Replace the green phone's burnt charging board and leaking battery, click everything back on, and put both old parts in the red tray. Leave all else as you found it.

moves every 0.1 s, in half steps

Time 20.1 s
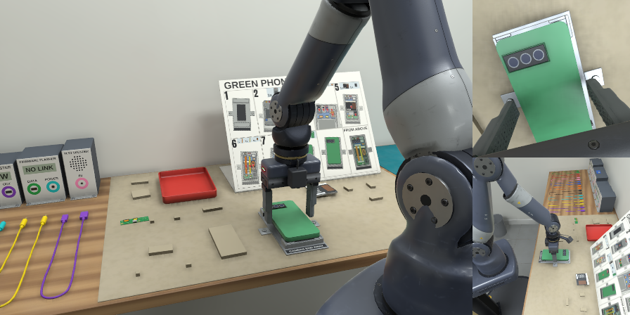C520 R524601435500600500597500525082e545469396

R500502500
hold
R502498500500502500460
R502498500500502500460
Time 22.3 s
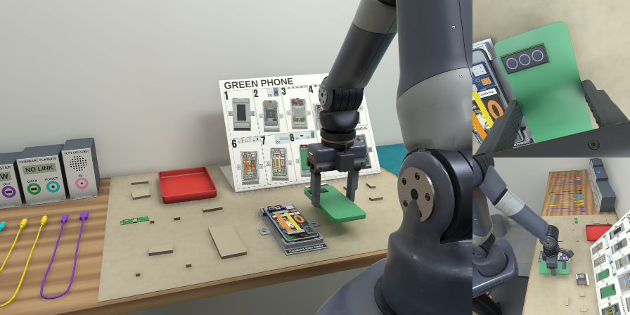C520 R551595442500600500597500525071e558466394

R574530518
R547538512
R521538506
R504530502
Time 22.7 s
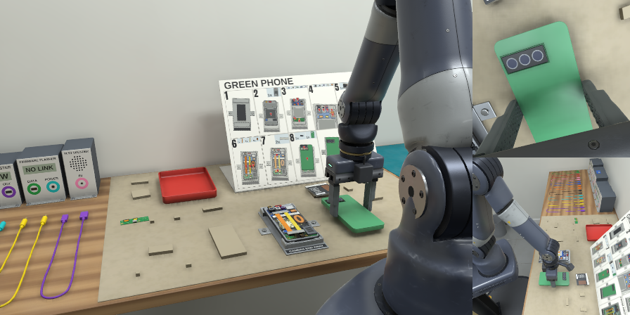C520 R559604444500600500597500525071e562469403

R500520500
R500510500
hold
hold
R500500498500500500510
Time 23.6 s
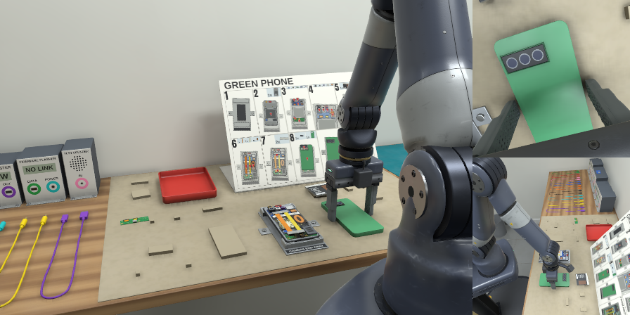C520 R559605444500600500597500525080e562471405

R500480500
R486466499
R464454497
R439460495500502500460
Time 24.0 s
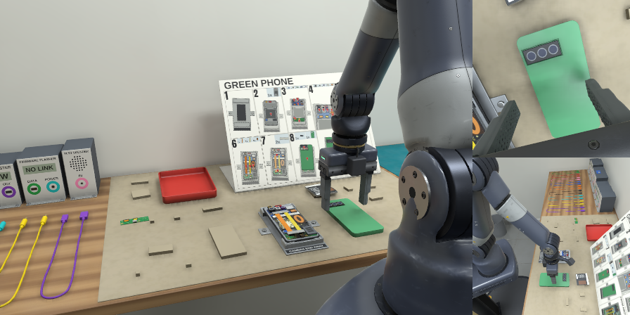C520 R555598444500600500597500525080e560467399

R421480494
R411496495
R409500495
R411500495
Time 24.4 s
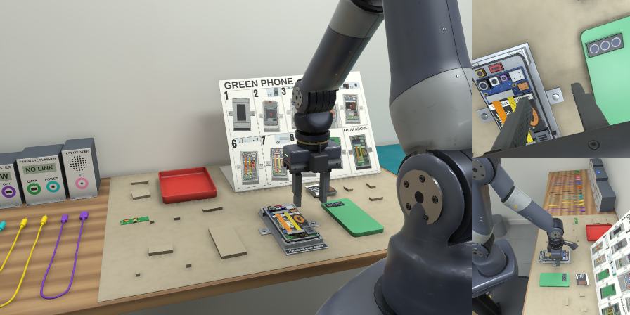C520 R534596443501600500597499524044e552467396

R415502493
R427506494
R454514496
R476514500
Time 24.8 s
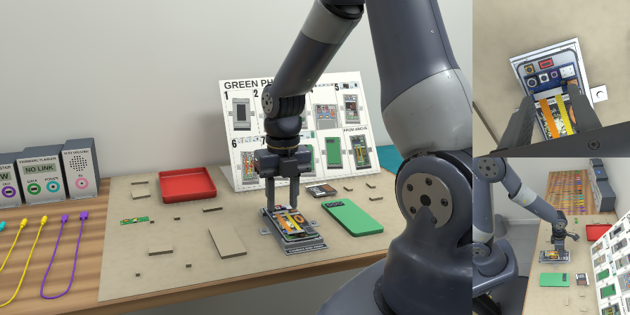C520 R521598442501600500597499524040e544470398

R492506501
hold
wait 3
R502498500
R504498500
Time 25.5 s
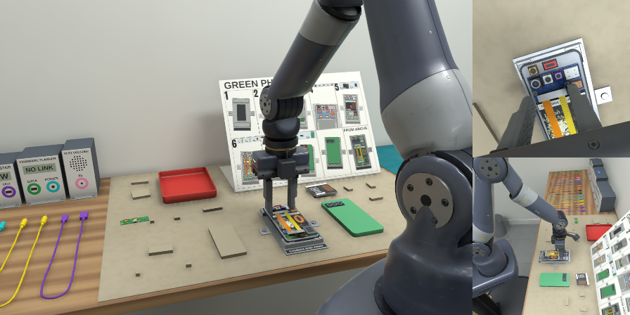C520 R520598442500600500597500524040e544470399

hold
hold
hold
R500506498
R500510498500498500500
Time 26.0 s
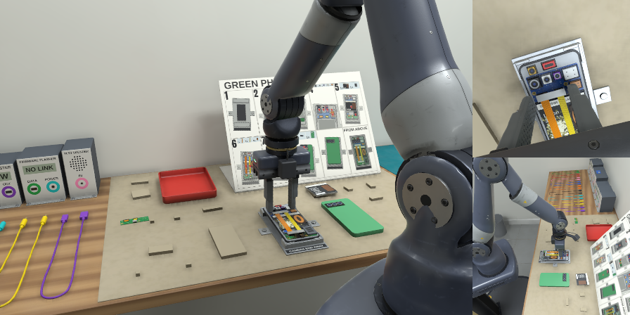C520 R520599442500600500597500524040e544470399

R502510498
R502506498
hold
hold
R500500500500500500460
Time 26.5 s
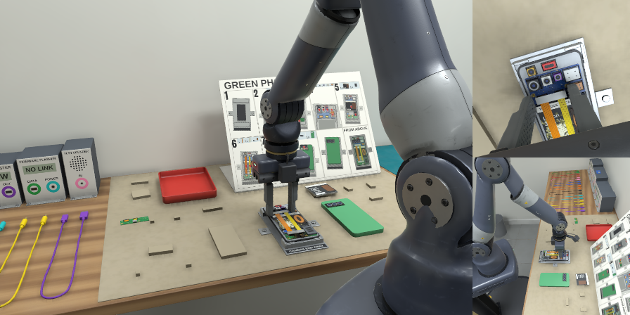C520 R520601442500600500597500525040e543471400

hold
hold
hold
hold
hold
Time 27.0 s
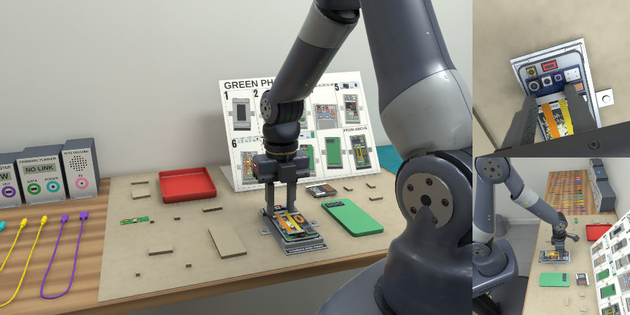C520 R520601442500600500597500525034e543471400

R502484500
R500472504
R494474527
R486486553
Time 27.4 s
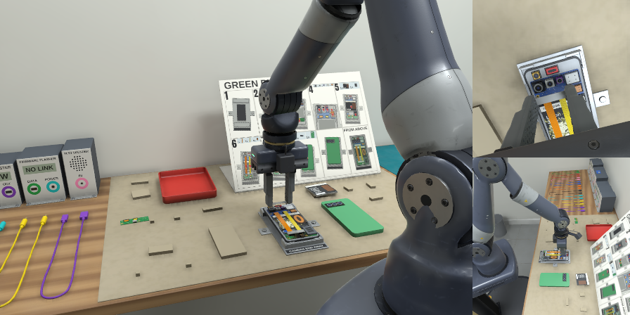C520 R520596444500600500597500525034e544470398

R482504570
R480520574
R486534549
R494538523
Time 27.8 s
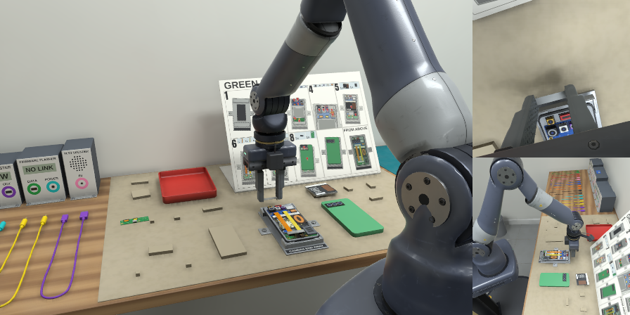C520 R516600458501600500597500525034e540477408

R500530506
R502518500
R502508498
hold
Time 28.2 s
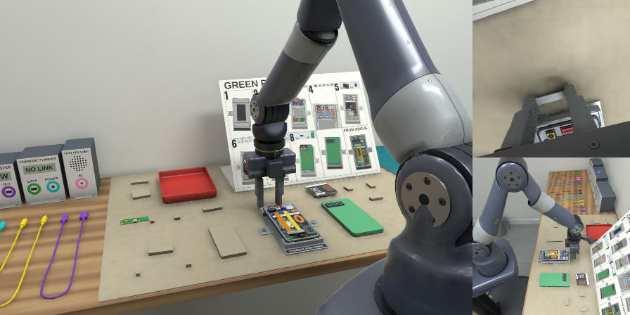C520 R516605459500600500597500525034e539479411

hold
R500500500500500500510
R500500500500500500506
hold
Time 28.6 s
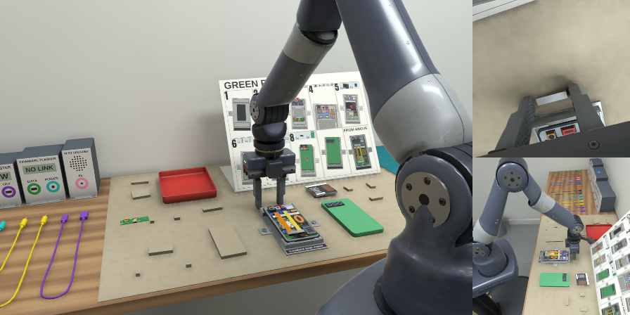C520 R516606459500600500597500525042e539479412

hold
R502496498
R502484498
R503472494
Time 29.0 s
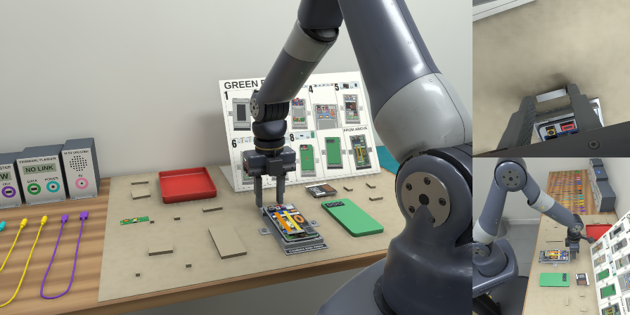C520 R516603459500600500597500525040e539479411

R508460475
R514454453500500498500
R520468430
R523490416500500498500
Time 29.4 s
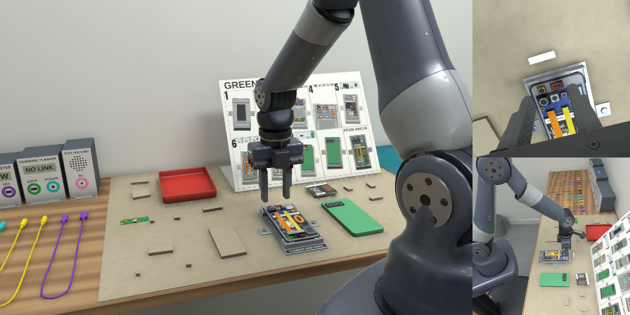C520 R519596447501600500597499525040e543472401

R525500410
R525500410500500498500
R525500414
R523502418500500498500
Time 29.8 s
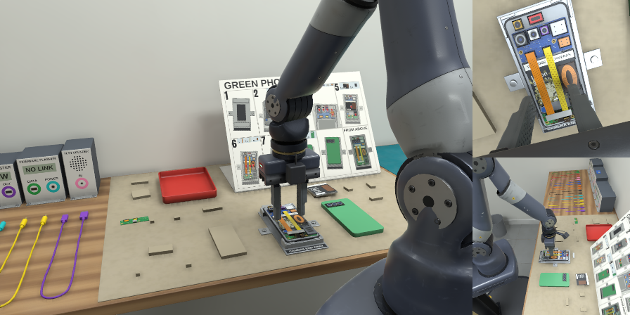C520 R524596428503600501597497525040e546466390

R517510440
R511516465
R507512485
R502502496500500500500
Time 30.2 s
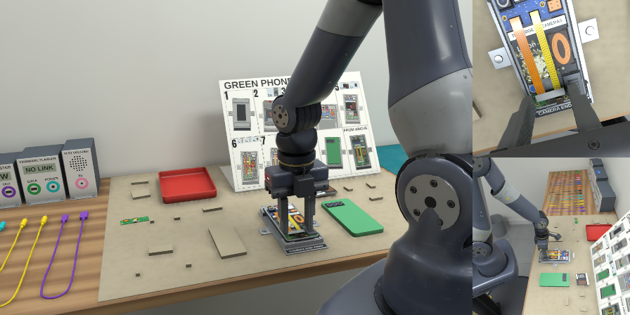C520 R526598421503600501597497525040e547465387

hold
hold
R500506500
R500512500
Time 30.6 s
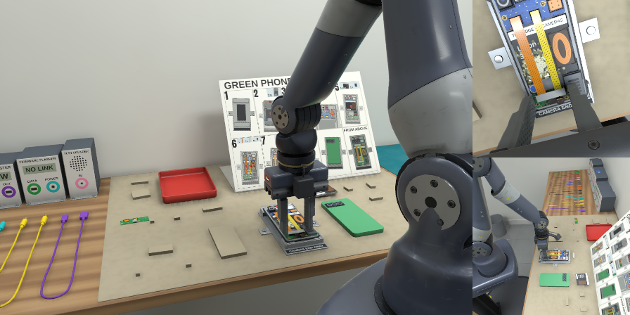C520 R526599421503600501597497525040e546465387

R500512500
R500508500
hold
hold
R502502500500500500460
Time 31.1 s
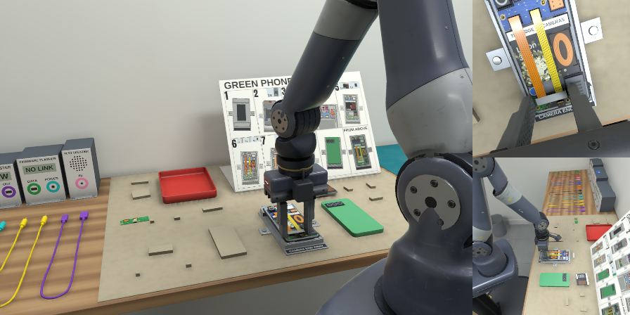C520 R525601421503600501597497525040e545466389

hold
hold
hold
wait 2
R502486500
